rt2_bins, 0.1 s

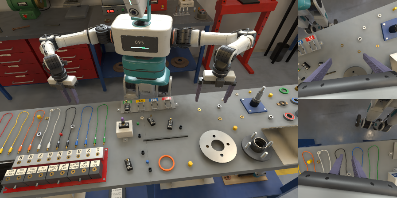R 418 -338 85, 0 1 -100, -3 100 1, 36. L 362 397 142, 0 0 -100, -7 100 0, 128. Base. Camera 1007 204 797, -67 -13 -73, -16 99 -3

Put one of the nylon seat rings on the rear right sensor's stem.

0 131 110 126 127 129 125 184 128 128 128 128 128 128 0 128 128 128
